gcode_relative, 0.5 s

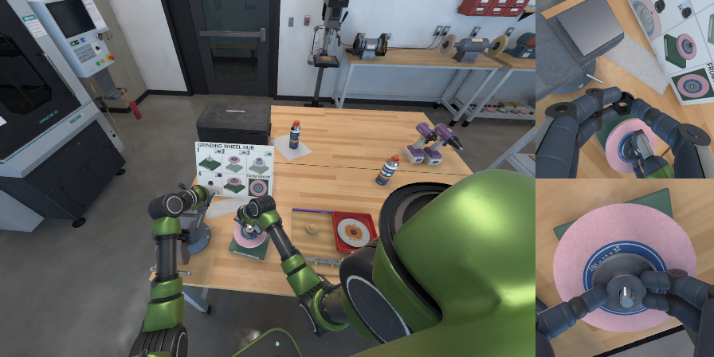R 527 -185 1014, -2 -1 -100, -83 -56 2, 30, tips 0 -24 128, 12 23 130, -12 23 130. L 641 -53 1166, 38 -19 -91, 27 -91 30, 10, tips 0 15 144, 12 -12 147, -12 -13 147. Base. Camera 104 -39 1836, 59 -33 -74, -49 -87 0

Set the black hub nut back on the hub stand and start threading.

T1 G91 G1 X0.2 Y0.0 Z-1.1 A0.0 B0.0 C0.0 S38.0
T1 M100 (thumb) 0.0 -13.6 3.0
T1 M100 (index) 0.0 12.7 3.7
T1 M100 (middle) 0.0 13.4 4.7
T2 G91 G1 X0.0 Y0.0 Z0.0 A0.0 B0.0 C0.0 S0.0
T2 M100 (thumb) 0.0 0.6 1.0
T2 M100 (index) 0.0 1.1 0.1
T2 M100 (middle) 0.0 1.1 -0.1
